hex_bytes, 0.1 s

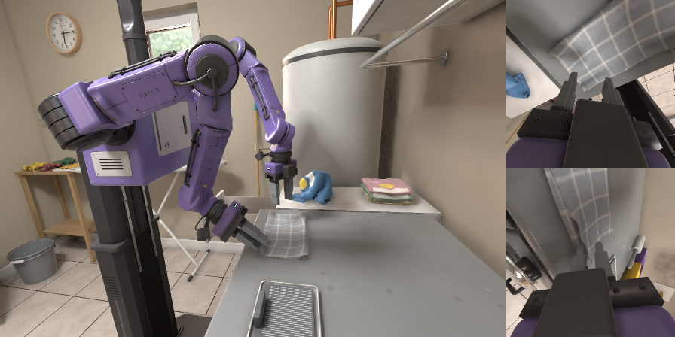R -4 339 534, 79 59 -19, 57 -81 -13, 18. L 76 284 693, 0 100 0, -80 0 -60, 45. Base. Camera 1222, -2 25 97, 100 6 0

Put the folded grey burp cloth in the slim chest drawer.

7FE7DD7D185F7FE800C6E800800800800800800862800800800
